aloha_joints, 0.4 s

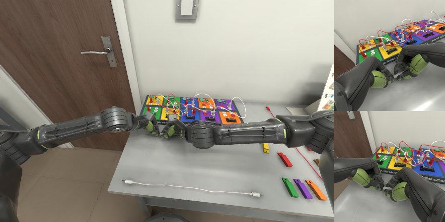R joints 88 30 -105 118 30 -51 129, 449 58 14, 0 63 -78, 100 -2 -2, 0, tips 16 37 125, 17 58 126, 7 44 71, -10 40 63, -21 39 57. L joints 65 52 -73 124 49 -60 78, 451 87 15, -4 -41 -91, -100 10 0, 0, tips 15 -42 125, 17 -51 125, 6 -44 69, -10 -41 62, -21 -40 56. Torso joints 240. Base. Head 6 42. Camera 104 9 466, 74 7 -67, 10 -100 0
[1.130, 0.905, -1.278, 2.162, 0.849, -1.054, 1.355, 0.00, 0.015, -0.042, 0.125, 0.017, -0.051, 0.125, 0.006, -0.044, 0.069, -0.010, -0.041, 0.062, -0.021, -0.040, 0.056, 1.528, 0.516, -1.840, 2.064, 0.519, -0.898, 2.258, 0.00, 0.016, 0.037, 0.125, 0.017, 0.058, 0.126, 0.007, 0.044, 0.071, -0.010, 0.040, 0.063, -0.021, 0.039, 0.057, 0.240, 0.000, 0.000, 0.000, 0.100, 0.733]

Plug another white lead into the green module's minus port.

[1.221, 1.006, -1.262, 2.181, 1.004, -1.043, 1.279, 0.00, 0.015, -0.050, 0.122, 0.018, -0.044, 0.123, 0.006, -0.044, 0.068, -0.010, -0.041, 0.061, -0.021, -0.040, 0.056, 1.563, 0.516, -1.836, 2.078, 0.557, -0.906, 2.255, 0.00, 0.017, 0.054, 0.119, 0.019, 0.040, 0.120, 0.007, 0.044, 0.066, -0.010, 0.040, 0.059, -0.021, 0.039, 0.053, 0.240, 0.000, 0.000, 0.000, 0.100, 0.733]
